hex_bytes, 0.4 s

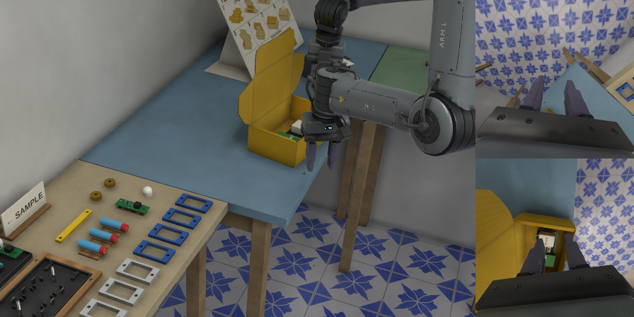R 264 764 1570, -1 100 -1, 97 1 -25, 37. L 216 767 1171, 1 100 1, -99 1 -12, 38. Base. Camera 913, 2 54 84, 100 -4 0

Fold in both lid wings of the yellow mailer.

B097E97478187D69B19B6423AC97758067DDAE5989800800800
